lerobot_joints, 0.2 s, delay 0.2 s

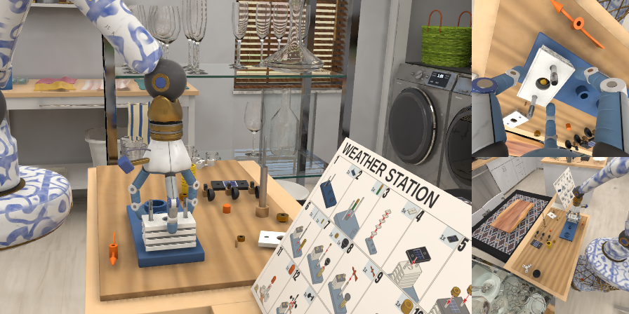R joints 45 24 16 116 -11 41 -112, 409 -215 965, 0 -2 -100, -2 100 -2, 86, tips 0 -53 146, 43 25 146, -43 25 146. Torso joints 579. Base. Camera 281 -1132 1336, 26 93 -27, 96 -26 3
{"j1.pos": 44.7, "j2.pos": 23.8, "j3.pos": 16.2, "j4.pos": 115.6, "j5.pos": -11.4, "j6.pos": 41.2, "j7.pos": -112.2, "grip.pos": 60, "thumb_x.pos": 0.0, "thumb_y.pos": -53.3, "thumb_z.pos": 146.5, "index_x.pos": 42.8, "index_y.pos": 25.5, "index_z.pos": 146.0, "middle_x.pos": -42.7, "middle_y.pos": 25.4, "middle_z.pos": 146.1, "t1.pos": 579.5, "forward.pos": 0.0, "left.pos": 0.0, "turn_left.pos": 0.0}

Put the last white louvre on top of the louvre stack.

{"j1.pos": 44.8, "j2.pos": 22.8, "j3.pos": 16.5, "j4.pos": 115.0, "j5.pos": -10.8, "j6.pos": 42.8, "j7.pos": -112.1, "grip.pos": 60, "thumb_x.pos": 0.0, "thumb_y.pos": -51.4, "thumb_z.pos": 146.5, "index_x.pos": 43.3, "index_y.pos": 26.2, "index_z.pos": 146.0, "middle_x.pos": -43.2, "middle_y.pos": 25.8, "middle_z.pos": 146.1, "t1.pos": 579.5, "forward.pos": 0.1, "left.pos": 0.0, "turn_left.pos": 0.0}
